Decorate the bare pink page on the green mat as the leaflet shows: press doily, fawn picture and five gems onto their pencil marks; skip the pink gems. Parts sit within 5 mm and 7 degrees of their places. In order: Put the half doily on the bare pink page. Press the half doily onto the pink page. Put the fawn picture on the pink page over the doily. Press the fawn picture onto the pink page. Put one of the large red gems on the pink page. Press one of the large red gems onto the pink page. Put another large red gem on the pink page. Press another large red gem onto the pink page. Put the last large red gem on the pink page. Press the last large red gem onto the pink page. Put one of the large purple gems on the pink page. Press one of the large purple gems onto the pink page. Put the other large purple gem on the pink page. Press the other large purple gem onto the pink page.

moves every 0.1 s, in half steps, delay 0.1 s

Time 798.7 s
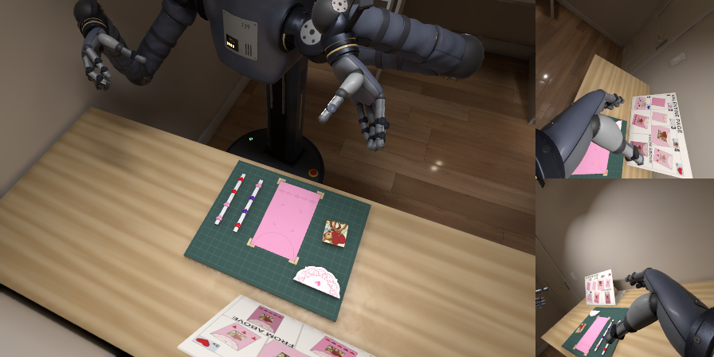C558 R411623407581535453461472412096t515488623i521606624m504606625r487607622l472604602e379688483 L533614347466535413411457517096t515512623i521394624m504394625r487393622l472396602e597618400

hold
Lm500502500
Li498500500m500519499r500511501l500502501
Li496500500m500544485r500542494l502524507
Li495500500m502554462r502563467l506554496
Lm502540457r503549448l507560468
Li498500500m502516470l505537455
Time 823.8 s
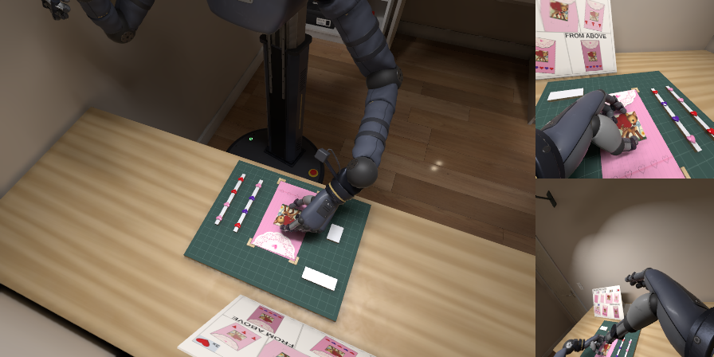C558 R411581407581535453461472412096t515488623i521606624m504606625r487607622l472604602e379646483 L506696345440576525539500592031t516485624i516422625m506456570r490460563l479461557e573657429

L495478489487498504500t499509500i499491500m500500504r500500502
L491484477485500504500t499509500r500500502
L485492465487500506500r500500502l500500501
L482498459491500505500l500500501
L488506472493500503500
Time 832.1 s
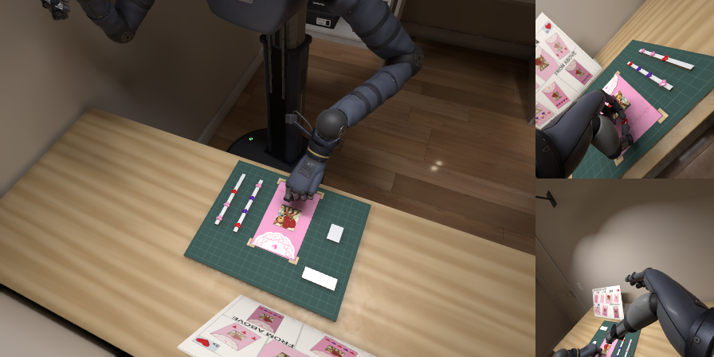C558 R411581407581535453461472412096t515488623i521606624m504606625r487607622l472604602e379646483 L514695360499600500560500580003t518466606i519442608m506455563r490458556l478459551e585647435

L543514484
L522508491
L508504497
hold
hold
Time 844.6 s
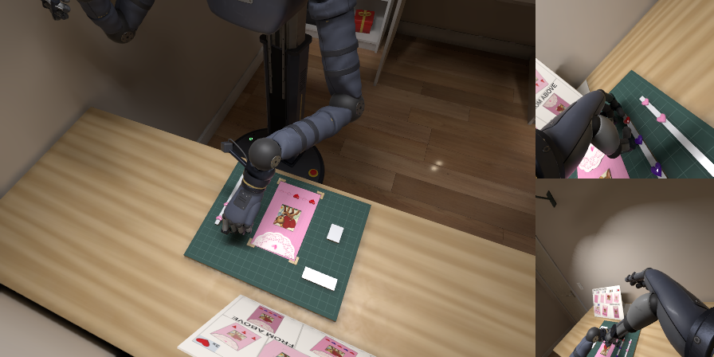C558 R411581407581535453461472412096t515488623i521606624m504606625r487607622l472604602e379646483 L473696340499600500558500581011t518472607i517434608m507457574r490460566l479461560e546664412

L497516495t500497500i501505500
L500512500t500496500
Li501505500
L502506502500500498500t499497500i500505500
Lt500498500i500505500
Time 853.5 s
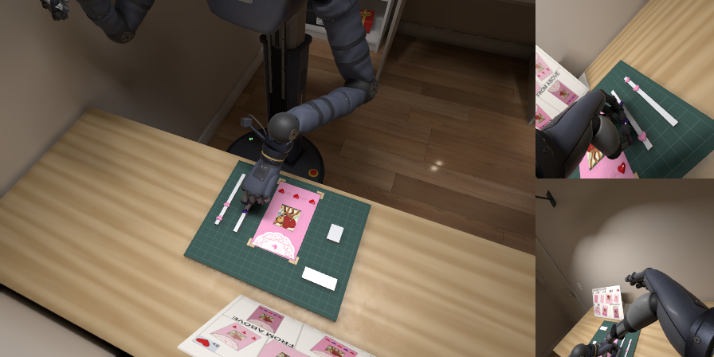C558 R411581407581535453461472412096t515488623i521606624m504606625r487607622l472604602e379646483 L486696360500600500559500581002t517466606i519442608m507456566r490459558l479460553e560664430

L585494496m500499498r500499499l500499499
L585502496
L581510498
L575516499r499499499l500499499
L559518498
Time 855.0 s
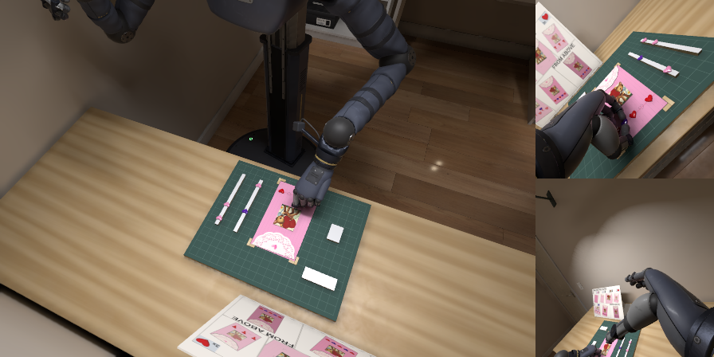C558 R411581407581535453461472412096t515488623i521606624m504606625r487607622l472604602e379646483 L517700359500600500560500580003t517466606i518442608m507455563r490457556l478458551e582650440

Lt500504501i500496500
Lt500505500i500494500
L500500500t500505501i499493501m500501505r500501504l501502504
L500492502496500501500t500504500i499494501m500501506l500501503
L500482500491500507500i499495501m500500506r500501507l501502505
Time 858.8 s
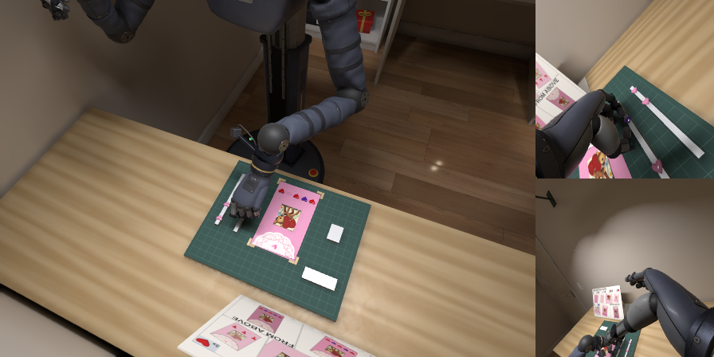C558 R411581407581535453461472412096t515488623i521606624m504606625r487607622l472604602e379646483 L479695351500600500559500581012t517472606i518434608m507456574r490460566l478461559e551666422

L489516490
L491518493
L496514497t500497500i500505500
L500510500t500496500
L500506502i501505500
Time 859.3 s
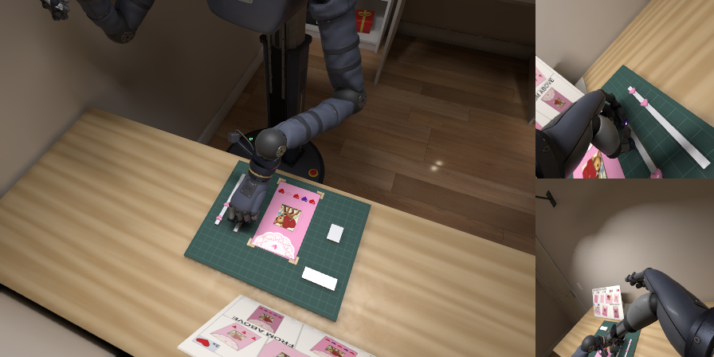C558 R411581407581535453461472412096t515488623i521606624m504606625r487607622l472604602e379646483 L477698350500600500559500581012t517472606i518434608m507456574r490460566l478461559e550666422

L502506502t500497500i501505500
Li500505500
Lt500498500i500505500
Lt500497500i500499500
Lt500501500i500501500
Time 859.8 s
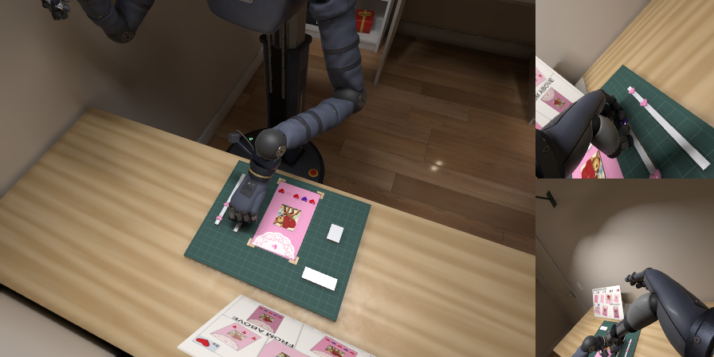C558 R411581407581535453461472412096t515488623i521606624m504606625r487607622l472604602e379646483 L477699350500600500559501581003t517467606i518442608m507456574r490460566l478461559e550666422

L502504500t500498499i500503499m500500499r500500499l501500499
Lt501497498i501505498m500500497r500500497l501500497
hold
Li501505498m500500497r500500497l501500497
Lt500496498m500500497r500500497
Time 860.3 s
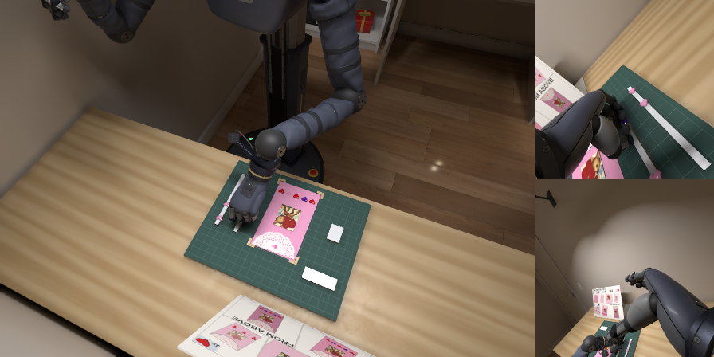C558 R411581407581535453461472412096t515488623i521606624m504606625r487607622l472604602e379646483 L477699350500600500559500581003t518467606i519442607m507456572r490460563l479461557e550666422

L502502502m500500497l500500498
L502496502m500500497r500500497l500500498
L506488503
L525480510m500500497r500499497l500499498
L549478521
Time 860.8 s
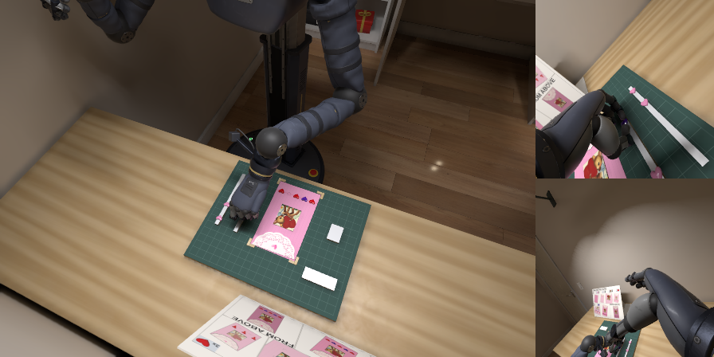C558 R411581407581535453461472412096t515488623i521606624m504606625r487607622l472604602e379646483 L478697350500600500559500581003t517466606i519442608m507456567r490460559l479461554e550666422

L574482535m500500497r500499498l500499498e563486541
L589490541
L591502541
L583512538m500499498r500499499l500499499
L564518529
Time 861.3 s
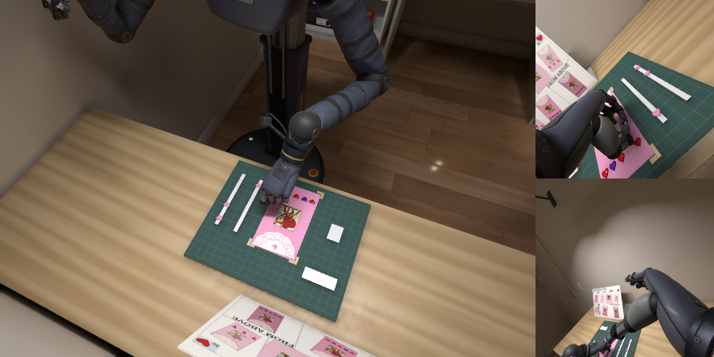C558 R411581407581535453461472412096t515488623i521606624m504606625r487607622l472604602e379646483 L499695360500600500559500581003t517466606i519442608m507456564r490459557l478459551e567661433

L544518520
L523512509r499499499
L510506503
hold
hold
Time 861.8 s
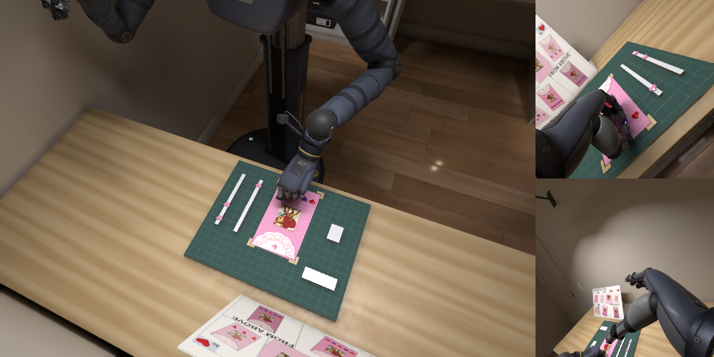C558 R411581407581535453461472412096t515488623i521606624m504606625r487607622l472604602e379646483 L507698364500600500559500581003t517466606i519442608m507455562r490457556l478458551e576656442

hold
L498508500
L496514499t500497498i500504498
L496514499t500499499i500501499
L498510500t500501500i500499500
Lt500503500i500498500
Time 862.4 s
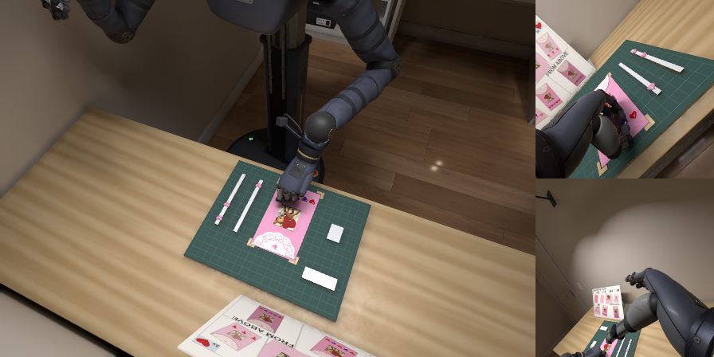C558 R411581407581535453461472412096t515488623i521606624m504606625r487607622l472604602e379646483 L507700364500600500559500581003t517466606i518442608m507455562r490457556l478458550e575657442

Lt500504500i500496500
Lt500505500i500495500
L500500500t500504501i499493501m500501505r500500503l500501504
L502490502497502504500t500503500i499494501m500502507r500501503l500501503
L500482500491502507500i499495501m500501508r500502507l501502505
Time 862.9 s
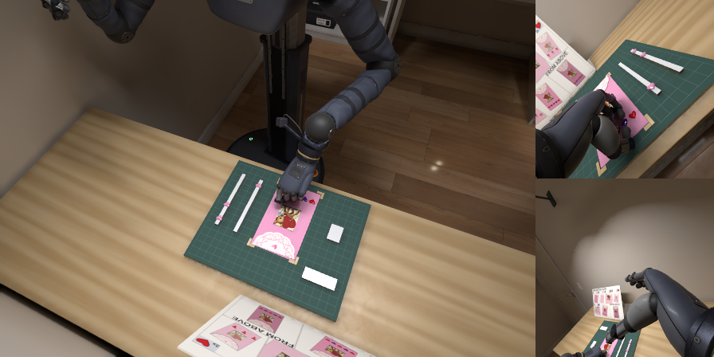C558 R411581407581535453461472412096t515488623i521606624m504606625r487607622l472604602e379646483 L507700364500600500559500581012t517472607i518436607m507456565r490458557l478459553e575657442

L494482487482500512500t500499500i499499500m499500506r500501503l501501502
L489488476477500517500t500498500i500501500m499500505r500500502l501502503
L490498482484500512500i500502500r500500502l501501503
L497510493
L500518498r500500502
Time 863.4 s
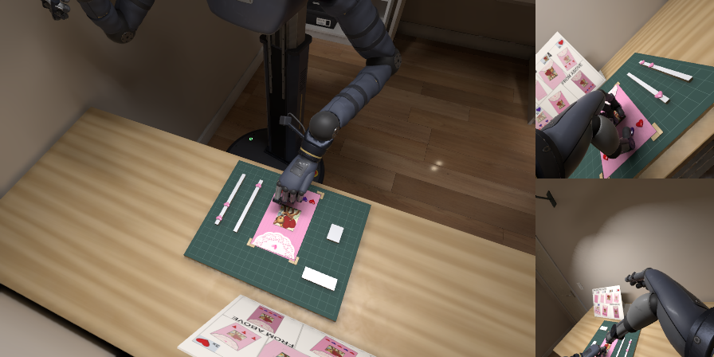C558 R411581407581535453461472412096t515488623i521606624m504606625r487607622l472604602e379646483 L505698360490599486559517579011t517471606i517434608m506457574r490459563l479462558e575656446

L500520500r500500502l500500501
L500516502
Lt500501502l500499501
Lr500501501
hold
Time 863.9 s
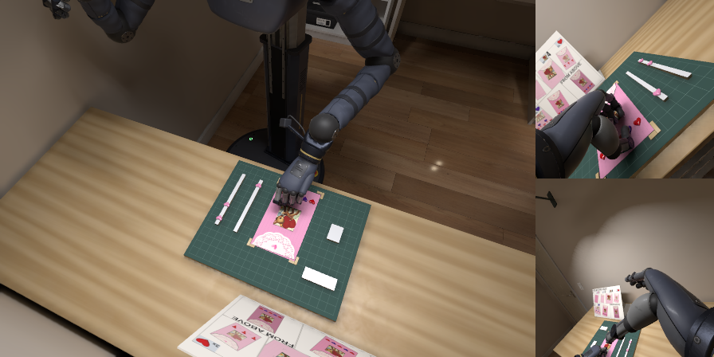C558 R411581407581535453461472412096t515488623i521606624m504606625r487607622l472604602e379646483 L505699360490598486559517579009t517470604i517434608m506457574r490459565l479461559e575656447

Lt501502504
Lt501503505
L500510498t501505505i500499500
L500496498t501506505
L500480498t501509504i500496500
L504464499501500504500t500517502i499489499
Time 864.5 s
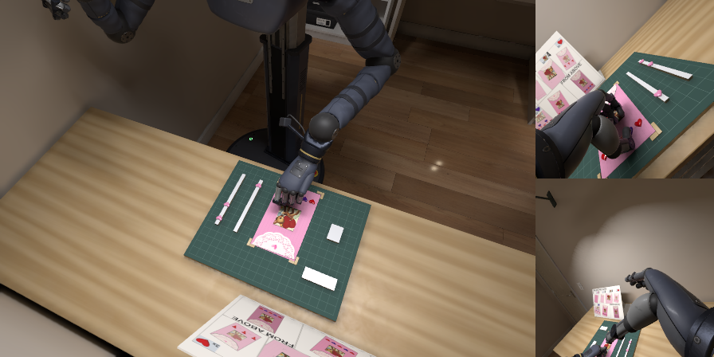C558 R411581407581535453461472412096t515488623i521606624m504606625r487607622l472604602e379646483 L505698360490599486559517579013t518473608i517433608m506457574r490460566l479461560e575656446

L514448498505500511500t498513501i498488501
L538436491509502520500t498506499e555454484
L561430482514504528500e576428481
L578436477516506533500e581414483
L589448474516504533500e564422491
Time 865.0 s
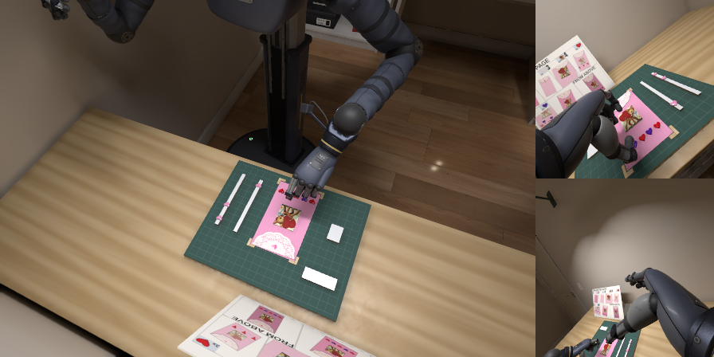C558 R411581407581535453461472412096t515488623i521606624m504606625r487607622l472604602e379646483 L514682358473596495557520579032t516486608i516421609m506457574r490460566l479461560e586647443

L585456474516502531500e536450499
L576464477514502530500
L557474482512504528500
L540482488511504522500
L521490493506502513500
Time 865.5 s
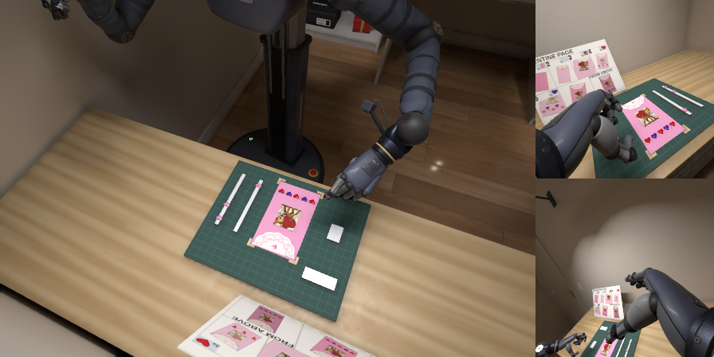C558 R411581407581535453461472412096t515488623i521606624m504606625r487607622l472604602e379646483 L532672352449586507554525580032t516486608i516421609m506457574r490460566l479461560e595636443

hold
L500500500
hold
hold
hold
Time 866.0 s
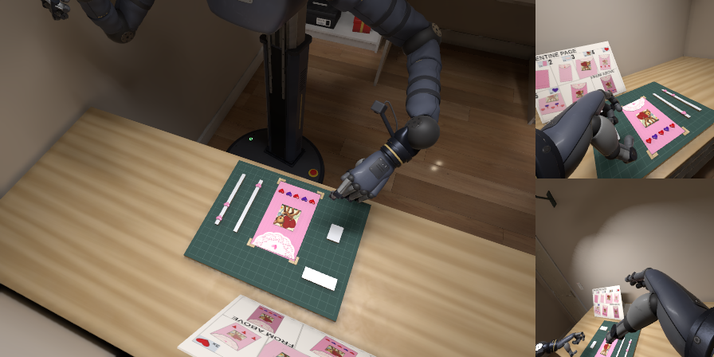C558 R411581407581535453461472412096t515488623i521606624m504606625r487607622l472604602e379646483 L534671352446584509553526581032t516486608i516421609m506457574r490460566l479461560e594637442

hold
hold
hold
hold
hold
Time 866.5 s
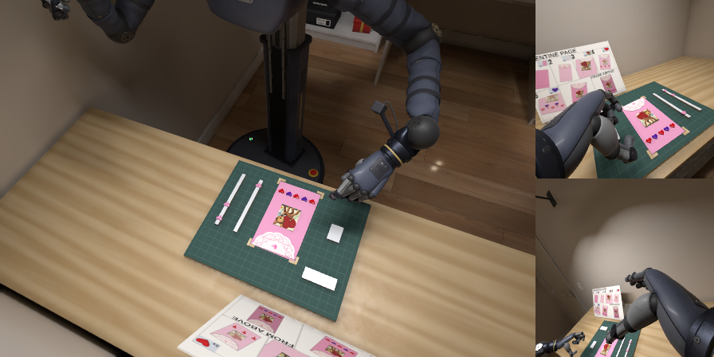C558 R411581407581535453461472412096t515488623i521606624m504606625r487607622l472604602e379646483 L534672352446584509553526581032t516486608i516421609m506457574r490460566l479461560e594637442

hold
hold
hold
hold
hold
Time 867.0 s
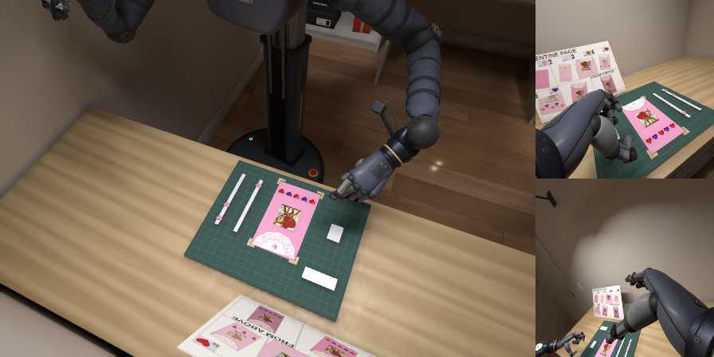C558 R411581407581535453461472412096t515488623i521606624m504606625r487607622l472604602e379646483 L534672352446584509553526581032t516486608i516421609m506457574r490460566l479461560e594637442

done
